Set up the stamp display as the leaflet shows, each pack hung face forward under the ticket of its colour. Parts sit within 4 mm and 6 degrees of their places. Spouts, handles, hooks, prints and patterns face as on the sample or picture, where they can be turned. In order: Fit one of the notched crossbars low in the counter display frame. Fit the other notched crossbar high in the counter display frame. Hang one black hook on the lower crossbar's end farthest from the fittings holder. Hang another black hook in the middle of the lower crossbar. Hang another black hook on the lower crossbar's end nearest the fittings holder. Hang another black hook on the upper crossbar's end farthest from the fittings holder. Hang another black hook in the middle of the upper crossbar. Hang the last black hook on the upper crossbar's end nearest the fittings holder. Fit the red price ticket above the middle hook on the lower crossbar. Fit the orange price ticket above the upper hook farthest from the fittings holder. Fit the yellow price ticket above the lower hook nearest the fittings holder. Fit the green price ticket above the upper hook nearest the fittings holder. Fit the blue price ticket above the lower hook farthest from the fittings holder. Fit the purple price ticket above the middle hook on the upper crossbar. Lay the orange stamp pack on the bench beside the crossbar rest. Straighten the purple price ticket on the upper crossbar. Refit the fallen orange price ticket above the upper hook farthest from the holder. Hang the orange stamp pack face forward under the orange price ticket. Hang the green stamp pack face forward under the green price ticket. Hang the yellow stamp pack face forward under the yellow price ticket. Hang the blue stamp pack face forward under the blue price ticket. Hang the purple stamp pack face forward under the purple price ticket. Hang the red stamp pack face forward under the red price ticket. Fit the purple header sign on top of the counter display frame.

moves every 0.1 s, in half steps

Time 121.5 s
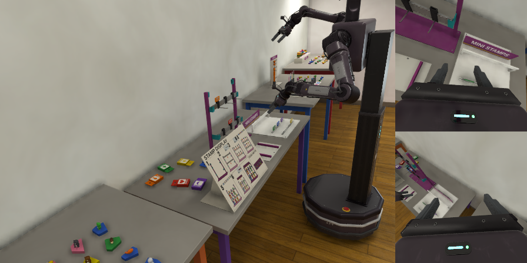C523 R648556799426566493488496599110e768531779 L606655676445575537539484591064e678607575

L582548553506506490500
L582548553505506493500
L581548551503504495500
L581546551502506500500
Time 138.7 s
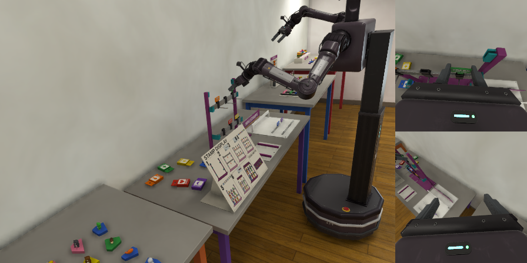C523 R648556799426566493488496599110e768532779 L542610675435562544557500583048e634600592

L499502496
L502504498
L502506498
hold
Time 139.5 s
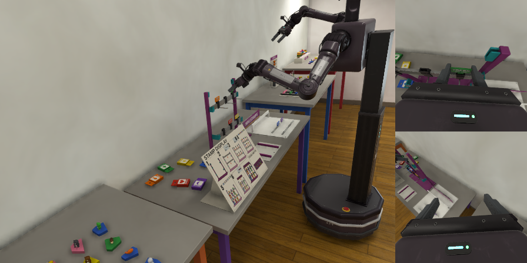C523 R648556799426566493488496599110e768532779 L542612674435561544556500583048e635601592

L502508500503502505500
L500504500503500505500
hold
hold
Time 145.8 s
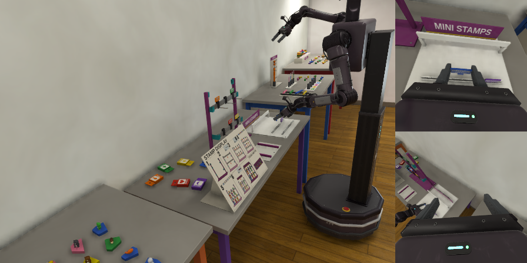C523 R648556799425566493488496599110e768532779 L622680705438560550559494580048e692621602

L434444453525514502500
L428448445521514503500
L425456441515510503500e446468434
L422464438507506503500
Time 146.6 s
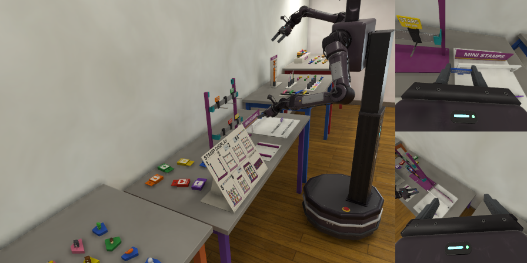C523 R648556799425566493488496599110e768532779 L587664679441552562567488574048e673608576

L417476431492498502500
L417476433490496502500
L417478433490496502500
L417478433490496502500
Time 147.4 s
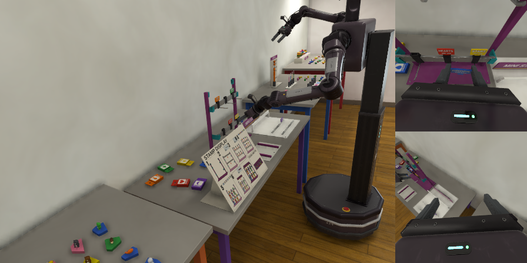C523 R648556799426566493488496599110e768531779 L550655649436559549562502578048e655596570

L418480430490494500500
L420480430490494500500
L425484431494494499500
L438490436500494498500
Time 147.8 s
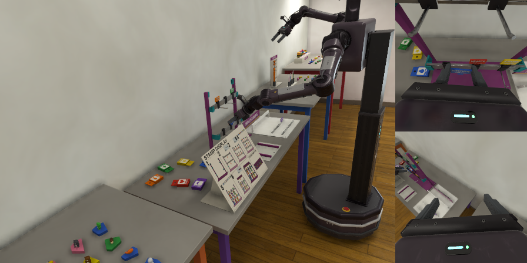C523 R648556799426566493488496599110e768531779 L533651634434561543559506581048e646592571

L451498448503494495500
L458504471505496495500
L459506493507496496500
L465508510
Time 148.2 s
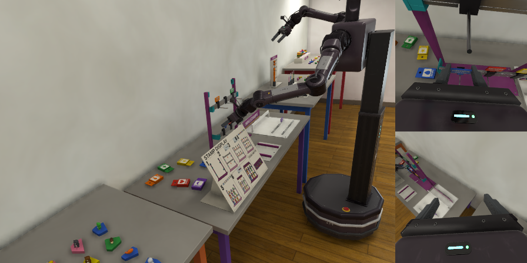C523 R648556799426566493488496599110e768531779 L523653629435562544556500583048e639591576

L473510518
L487506513500500500500
hold
hold
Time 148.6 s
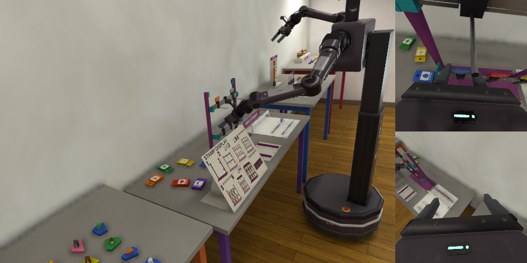C523 R648556799426566493488496599110e768531779 L520654631435562544556500583048e636592581

hold
hold
hold
L504498501
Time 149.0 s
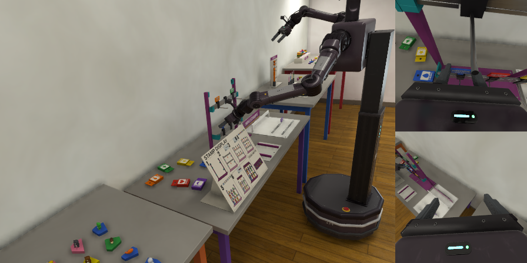C523 R648556799426566493488496599110e768531779 L520654631435562544556500583048e636592581

L506496501
hold
L504496499
hold
hold
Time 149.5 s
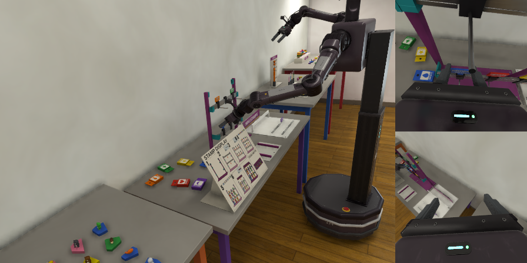C523 R648556799426566493488496599110e768531779 L520654631435562544556500583048e636592580

L502500502
L502502502
L502504500
L502504500
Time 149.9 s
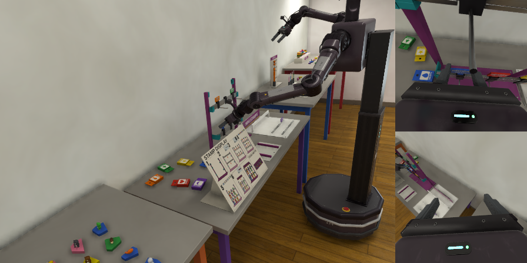C523 R648556799426566493488496599110e768531779 L520655631435562544556500583048e636592581

hold
hold
hold
hold
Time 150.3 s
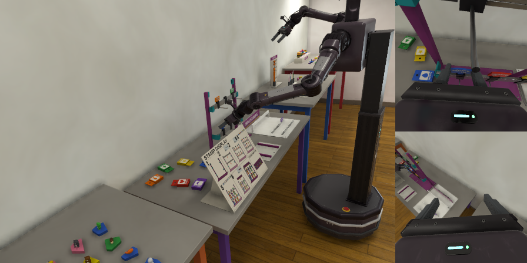C523 R648556799426566493488496599110e768531779 L520656631435562544556500583048e636593581

hold
L504502501503500503500
L504506501503500505500
L504508499503500505500
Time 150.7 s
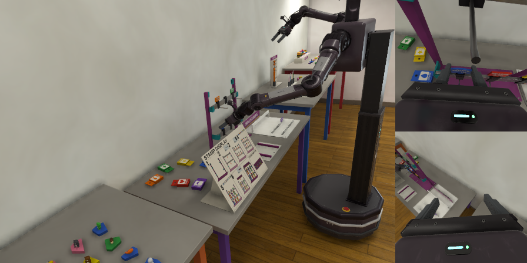C523 R648556799426566493488496599110e768531779 L520657632434560545556500583048e636594581

L500504500
L502502500502500502500
hold
hold
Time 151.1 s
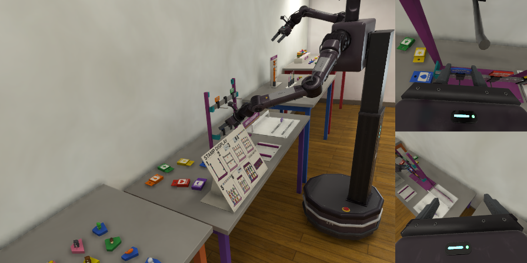C523 R648556799426566493488496599110e768531779 L520657631433558546556500583048e637594582

hold
L502498502500500500516
hold
hold
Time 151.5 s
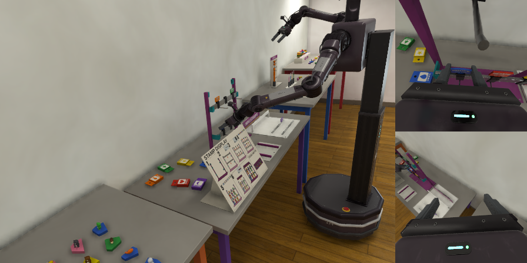C523 R648556799426566493488496599110e768531779 L519657632433558546556500583048e637595582

L504498499
hold
hold
hold
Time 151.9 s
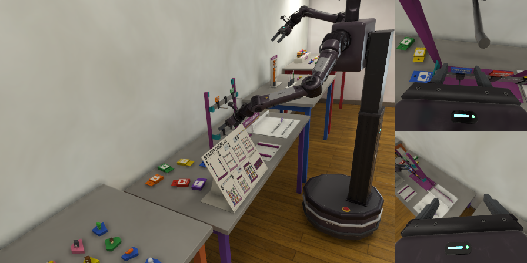C523 R648556799426566493488496599110e768531779 L520658632433558546556500583064e637595582

hold
hold
L527490486
L556486475
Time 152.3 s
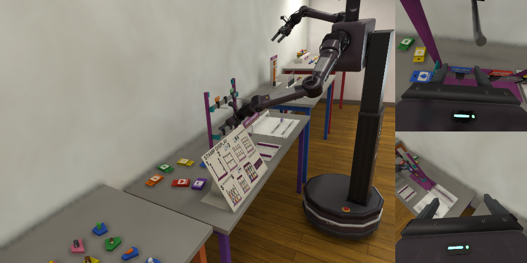C523 R648556799426566493488496599110e768531779 L520657631433558546556500583064e639594580

L575492489498500498500e548488448
L586502517497502495500
L589514541496502493500
L587522558496502493500
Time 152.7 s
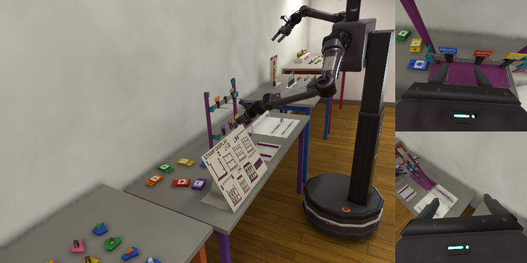C523 R648556799425566493488496599110e768531779 L539658633436562545557500582064e650593570

L585524565496504493500
L586524564498504490500
L586524562498502490500
L586524562498502490500e517516504
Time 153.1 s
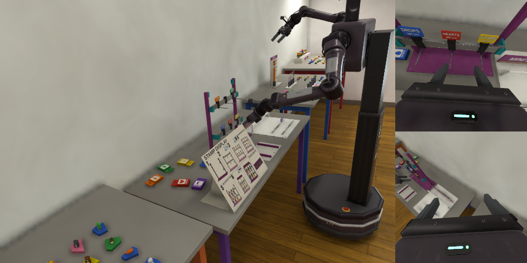C523 R648556799426566493488496599110e768531779 L558664647441567545558498581064e657597570

L586522562498502490500
L586524562498502490500
L585522565498502490500
L585522565498500490500
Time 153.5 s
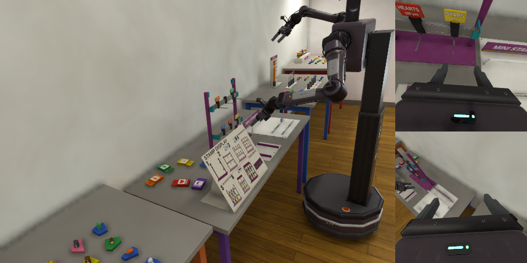C523 R648556799426566493488496599110e768532779 L576669661447572544559495580064e661601572

L585522565500498490500
L586520564502498489500
L585518565502498489500
L584518563502496489500
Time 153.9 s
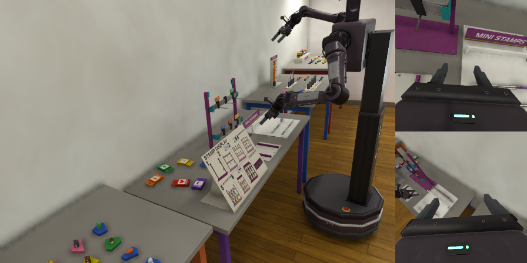C523 R648556799426566493488496599110e768532779 L595674676452576543557490582064e667608577

L583518565504492489500e521530536
L583518567506490490500e519528539
L581516568506492492500e516528544
L581518566503494497500
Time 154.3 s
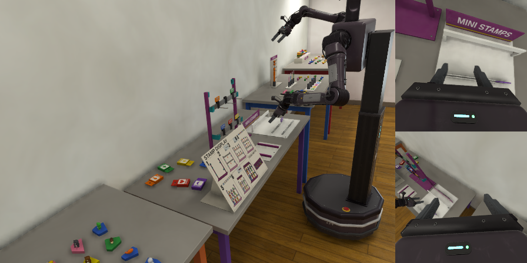C523 R648556799426566493488496599110e768531779 L613678691455578543551483584064e671614585

L577518567503496503500
L575520567502498510500
L573522568500500516500
L571524568499502521500
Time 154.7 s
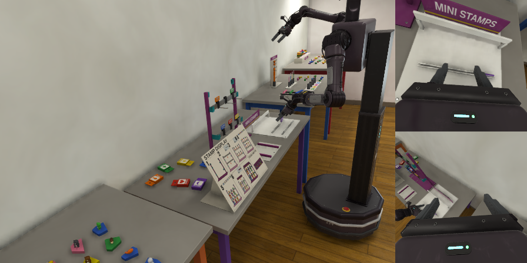C523 R648556799426566493488496599110e768532779 L630683706449575543551486585064e674620599

L567526567497504523500
L558528565496506526500
L537530555495506522500
L516530544497504515500
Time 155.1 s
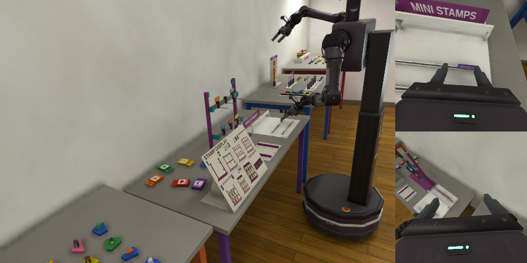C523 R648556800425566493488496599110e768531779 L642689721438566543556498583064e679624618

L493530532
L480528521500500502500
L483516508
hold
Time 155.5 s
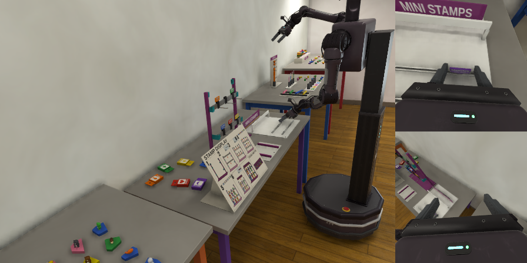C523 R648557799426566493488496599110e768531779 L639695726436564543556501583064e680625625

hold
hold
hold
hold
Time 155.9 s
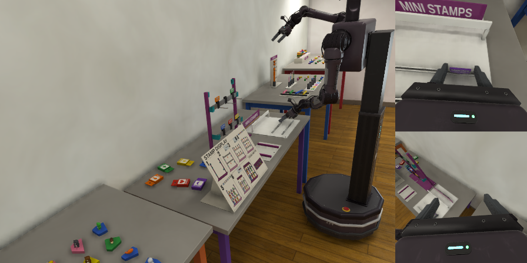C523 R648556799425566493488496599110e768531779 L639695726436564543556500583064e680625625

hold
L497498497
hold
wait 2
L500500498500500500484
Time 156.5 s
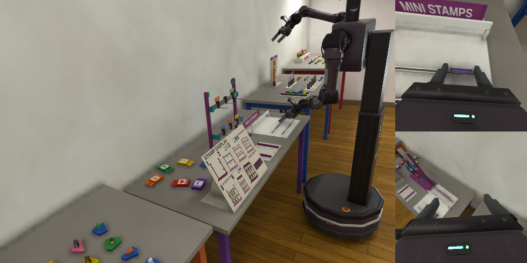C523 R648556799425566493488496599110e768531779 L639695726436564543556500583064e680625625

hold
hold
hold
hold
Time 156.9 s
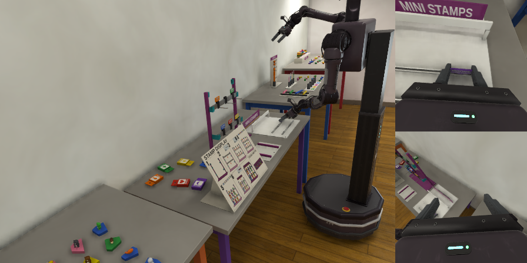C523 R648556799425566493488496599110e768531779 L639695726436564543556500583048e680625625

hold
hold
hold
L502470498e488500492
L499442496
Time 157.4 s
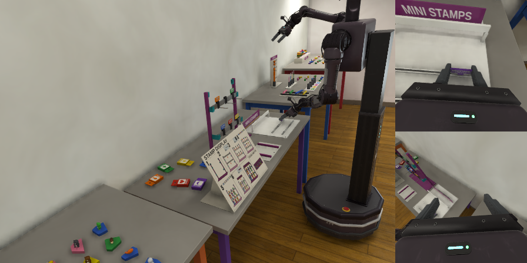C523 R648556799425566493488496599110e768532779 L639690726436564543556500583048e679625624

L490434490502506498500
L480436486503512495500
L465432479505518495500
L453426474506524492500
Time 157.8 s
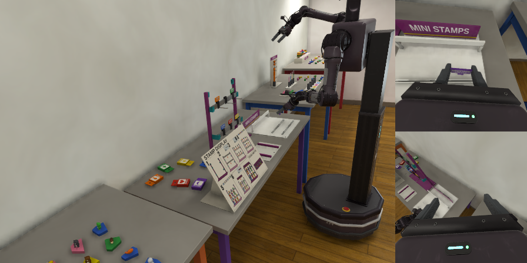C523 R648556799425566493488496599110e768532779 L633676723444565551565496576048e672623613

L446424469506524492500
L443424464506522492500
L439428458505518495500
L436432455502514498500e462464441
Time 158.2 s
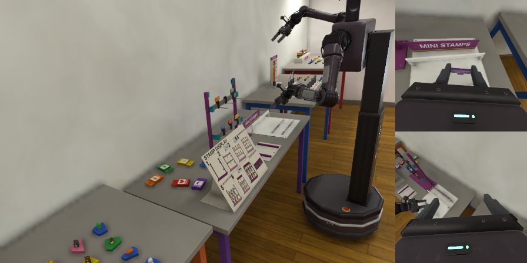C523 R648556799425566493488496599110e768532779 L620660715455566561575490565048e663617595

L434436453500510500500
L432440452500506500500
L431444448498504502500
L428444447497500503500
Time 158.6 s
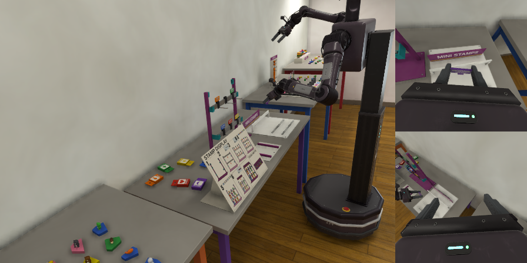C523 R648556799425566493488496599110e768532779 L605646704457566562578492563048e657610585

L426446447497498505500
L426448445497496505500
L426450443495494505500
L424448444495494507500e468474487
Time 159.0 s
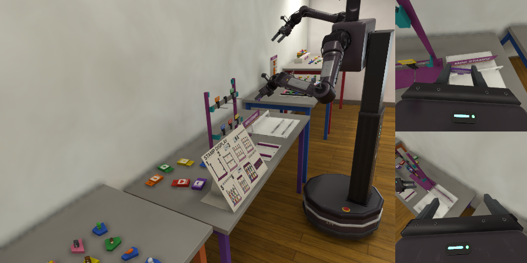C523 R648556799425566493488496599110e768532779 L588635693452565558576497565048e652605581

L424450444495492507500e469474489
L423452442495490507500e472476492
L423452442495490507500
L423452442494490508500
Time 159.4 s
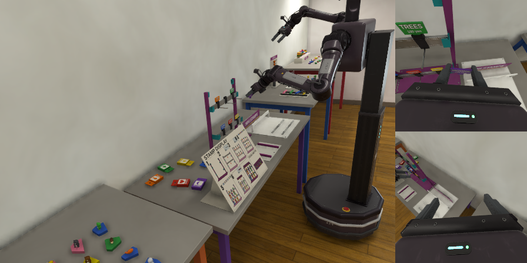C523 R648556799426566493488496599110e768532779 L570624680445565553571503570048e646599578

L423452440494488508500
L425452439495488507500
L425454439497490507500
L425456439497490507500
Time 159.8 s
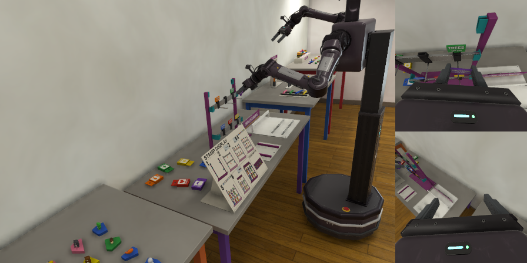C523 R648556799426566493488496599110e768532779 L553614667437563546565509576048e641594576

L426456437499488504500
L430460438500488502500
L444474443506490499500
L454488453511492495500e491488498
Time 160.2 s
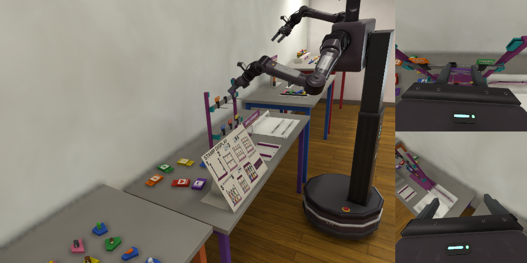C523 R648556799426566493488496599110e768532779 L539608654434562543558506581048e638590576

L459498472511494493500
L459500493509496494500
L465506508
L473510514
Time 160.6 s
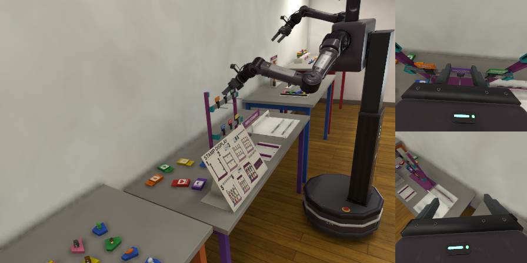C523 R648556799426566493488496599110e768532779 L530609653435562544557500582048e633587578

L486506511
hold
hold
hold
